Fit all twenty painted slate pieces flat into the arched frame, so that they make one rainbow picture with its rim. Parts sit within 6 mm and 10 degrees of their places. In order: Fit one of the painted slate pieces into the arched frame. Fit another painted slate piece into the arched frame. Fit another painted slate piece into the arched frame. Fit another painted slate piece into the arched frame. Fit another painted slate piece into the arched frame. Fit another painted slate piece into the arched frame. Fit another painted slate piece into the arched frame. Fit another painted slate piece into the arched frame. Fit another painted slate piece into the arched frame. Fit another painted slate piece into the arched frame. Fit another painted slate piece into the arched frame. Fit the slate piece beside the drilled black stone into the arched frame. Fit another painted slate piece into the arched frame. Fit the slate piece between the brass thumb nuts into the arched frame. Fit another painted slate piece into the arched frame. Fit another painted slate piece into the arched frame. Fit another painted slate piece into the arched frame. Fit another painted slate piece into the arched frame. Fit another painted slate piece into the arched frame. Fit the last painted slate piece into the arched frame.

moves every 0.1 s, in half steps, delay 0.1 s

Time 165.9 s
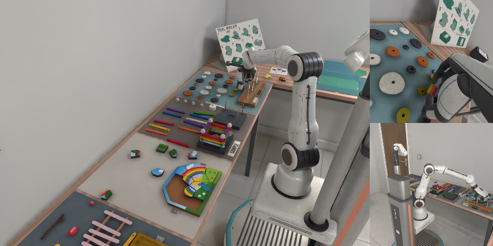C535 R579691618494600505516496599018t524538655i525593657m509562599r486558588l470557579e609601485

R457472439498472501500t501506498i501493498m500500497r499501497l500500498
R449476426500464503500t500502500i500498500
R444478419500460503500t500502500i500499500m500500499r500501499l501500500
R441470412500456503500t500503500i500498500l501500500
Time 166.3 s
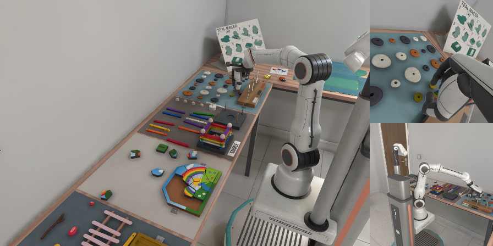C535 R570685604493600504494496600010t525543653i526587655m509562596r486559585l469557577e611599474

R449468426498462501500t500502501i500497501m500500510r500498509l501498507
R475480461t500504502i500497502
R493496491497494502500t500504501i500497501l500499506
Rt500504500i500496500
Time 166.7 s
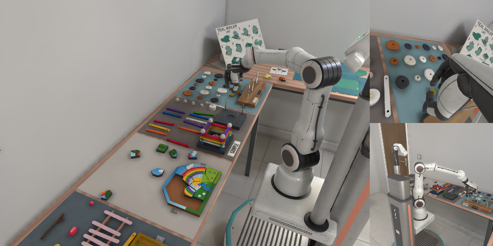C535 R561681591492600503473495596005t525547655i526584657m509562605r486557593l470555584e614598464

Rt500504500i501495500
R502498499t500504500i501495500
R500498500500500500500t500504500i501495500
Rt500504500i500495500
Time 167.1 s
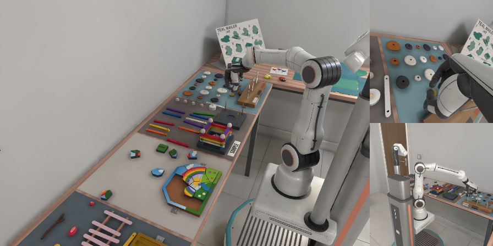C535 R561680592491600502473496596000t525552655i527578657m509562606r486557594l469555585e614598465

R499500498t500504500i500496500
R500500500t500498500i499506500
R503500513500506500500t499491500i498513500
R506502531500512500500t500486500i498517500
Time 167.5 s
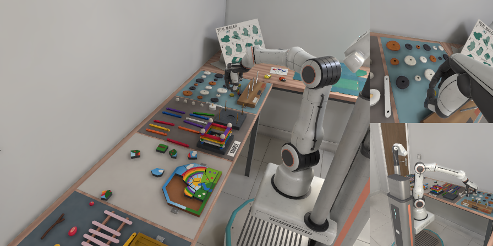C535 R561680592492600502473496596000t525553655i526579657m509562606r486557594l469555585e614598465

R511506553500520500500t499483500i498515499
R514508573502528499500t499488501i498512500
R522510579502536499500t499492501i499507500
R532510579502544499500t500498499
